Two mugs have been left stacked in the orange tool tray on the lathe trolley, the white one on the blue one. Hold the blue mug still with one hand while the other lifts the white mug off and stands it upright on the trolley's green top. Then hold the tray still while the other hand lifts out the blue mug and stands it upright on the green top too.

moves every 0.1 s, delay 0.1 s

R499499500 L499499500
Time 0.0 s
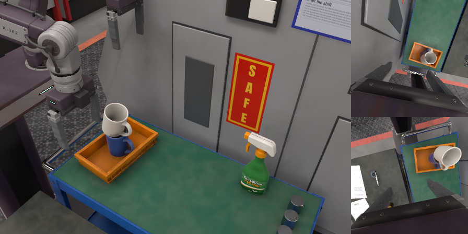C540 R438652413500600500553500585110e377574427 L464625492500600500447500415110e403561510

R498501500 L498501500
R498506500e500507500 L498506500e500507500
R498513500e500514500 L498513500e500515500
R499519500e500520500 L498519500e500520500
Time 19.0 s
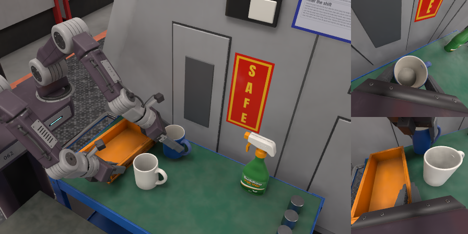C540 R455714436543571556579500439012e384620415 L503707459562577516525500403078e422616482

L498507500
L498503500
L499500500
hold
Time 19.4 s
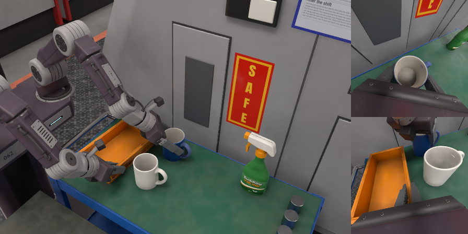C540 R455714436543571556579500439012e385620415 L503709459562577516525500403078e423617481

hold
R499499500499500500534 L499500501500500500532
R499498499 L498497501
R494490494 L491488499
R489480489 L484477497
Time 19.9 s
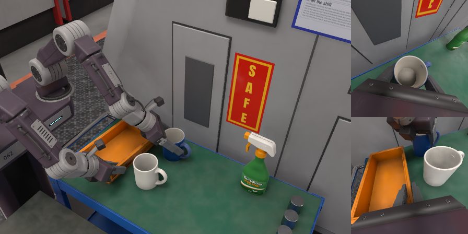C540 R455714436543571556579500439045e383619415 L503708459562577516525500403102e422615482

R486468492 L482463496
R485459498 L485454497
R482457500500499500500 L489451498
R479461498 L492453499
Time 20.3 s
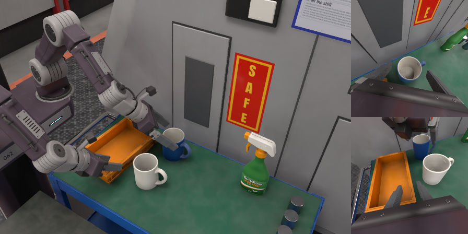C540 R449699433544571555579499439046e373609417 L496692458562577516525500403110e413607486

R479469496 L492460498
R481477496 L492468498
R488487498 L495481499
R495495500 L498493501
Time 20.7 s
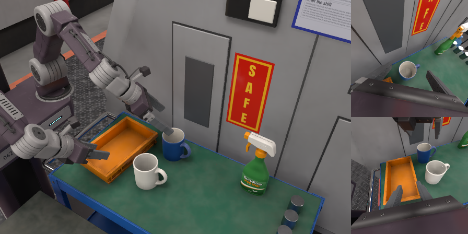C540 R441688431543571555579499439046e365603419 L493676457562577516525500403110e409604489

hold
hold
hold
hold
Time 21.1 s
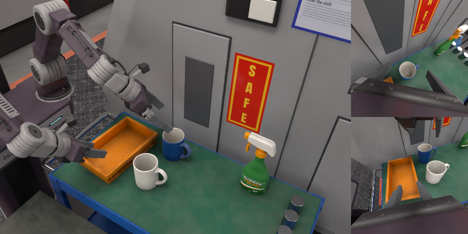C540 R441687431543571556580499439046e365603419 L493676457562577516525500403110e409604489

hold
hold
hold
hold
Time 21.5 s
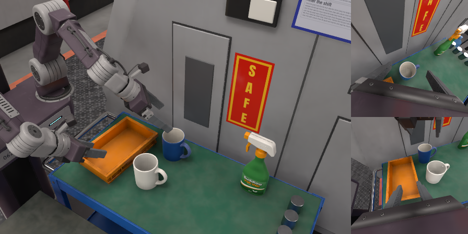C540 R441687431543571556580499440046e365603419 L493676457562577516525500403110e409604489

hold
hold
hold
hold
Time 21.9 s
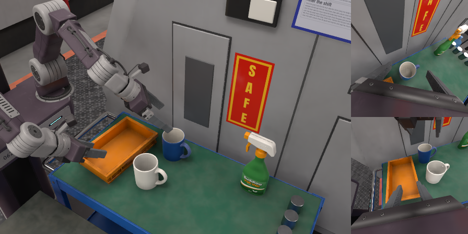C540 R441687431543571556580499440046e365603419 L493676457562577516525500403110e409604489

hold
hold
hold
hold
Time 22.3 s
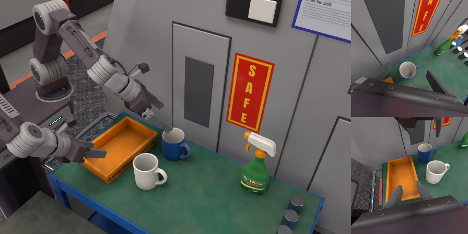C540 R441687431543571556580499440046e365603419 L493676457562577516525500403110e409604489

done
